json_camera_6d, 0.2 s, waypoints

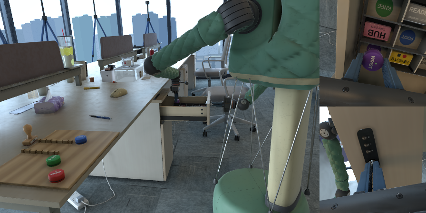R 399 -17 1805, -98 -1 21, 5 95 29, 4. L 137 -55 1967, 7 94 32, -21 33 -92, 39. Base. Camera 1140, -5 -95 -29
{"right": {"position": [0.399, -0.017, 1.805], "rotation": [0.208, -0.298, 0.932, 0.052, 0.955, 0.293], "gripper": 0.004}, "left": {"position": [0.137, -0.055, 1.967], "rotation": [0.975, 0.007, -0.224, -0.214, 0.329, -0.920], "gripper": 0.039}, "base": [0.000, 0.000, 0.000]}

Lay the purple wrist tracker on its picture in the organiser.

{"right": {"position": [0.399, -0.017, 1.806], "rotation": [0.208, -0.297, 0.932, 0.053, 0.955, 0.292], "gripper": 0.000}, "left": {"position": [0.136, -0.043, 1.971], "rotation": [0.975, 0.011, -0.223, -0.213, 0.335, -0.918], "gripper": 0.030}, "base": [0.000, 0.000, 0.000]}
